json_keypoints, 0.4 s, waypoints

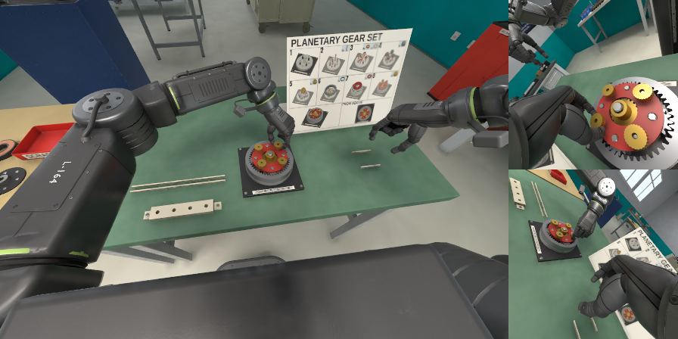R 352 -341 181, 1 0 -100, 82 58 1, 25, tips 12 13 105, 12 66 106, 5 36 62, -9 33 55, -18 33 50. L 460 -124 83, 0 0 -100, 61 79 0, 11, tips 13 -22 104, 13 -55 105, 6 -38 53, -9 -35 47, -18 -35 43. Base. Head -7 57. Camera 123 -11 478, 54 -6 -84, -12 -99 0
{"right": {"points": [351.0, -341.4, 301.4, 333.5, -354.3, 181.3, 370.3, -328.4, 181.5], "thumb": [12.5, 13.4, 104.6], "index": [12.4, 65.8, 105.7], "middle": [5.1, 36.2, 62.1], "ring": [-8.7, 33.5, 55.3], "little": [-18.1, 32.9, 50.2]}, "left": {"points": [459.9, -124.0, 203.2, 469.4, -112.0, 83.1, 450.2, -136.8, 83.2], "thumb": [13.0, -22.2, 104.2], "index": [13.5, -54.7, 105.5], "middle": [5.7, -37.7, 52.6], "ring": [-8.8, -35.3, 47.4], "little": [-18.4, -34.9, 43.1]}, "base": [0.0, 0.0, 0.000], "head": [-0.117, 0.993]}

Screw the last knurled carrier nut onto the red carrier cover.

{"right": {"points": [350.8, -340.8, 301.7, 333.2, -353.7, 181.6, 370.1, -327.8, 181.8], "thumb": [12.6, 13.4, 104.6], "index": [12.4, 65.9, 105.7], "middle": [4.8, 36.8, 61.7], "little": [-17.9, 32.9, 50.3]}, "left": {"points": [460.1, -123.6, 203.4, 459.6, -106.3, 83.4, 460.6, -140.6, 83.4], "thumb": [12.9, -20.8, 104.3], "index": [13.9, -57.5, 105.7], "middle": [5.7, -37.7, 52.5], "ring": [-8.8, -34.3, 47.4], "little": [-18.1, -34.9, 43.1]}}
